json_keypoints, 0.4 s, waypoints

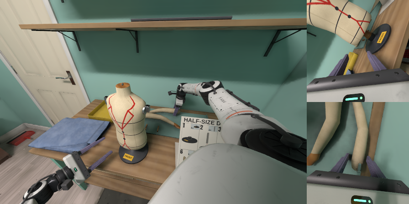R 475 -710 35, 20 -9 -98, 51 -84 18, 70. L 549 -133 85, 16 -98 -15, -61 2 -79, 75. Base. Head -47 33. Camera 131 -65 594, 57 -61 -55, -73 -68 0
{"right": {"points": [451.3, -699.3, 152.2, 452.3, -672.2, 27.0, 498.7, -747.8, 43.4]}, "left": {"points": [529.5, -15.8, 103.6, 519.5, -131.9, 47.9, 577.9, -133.9, 123.1]}, "base": [0.0, 0.0, 0.000], "head": [-0.819, 0.581]}

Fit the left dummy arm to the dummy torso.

{"right": {"points": [451.1, -699.2, 150.2, 462.6, -689.0, 28.6, 488.4, -731.0, 37.8]}, "left": {"points": [529.2, -16.3, 104.2, 519.1, -132.4, 48.6, 577.6, -134.4, 123.7]}, "head": [-0.811, 0.583]}
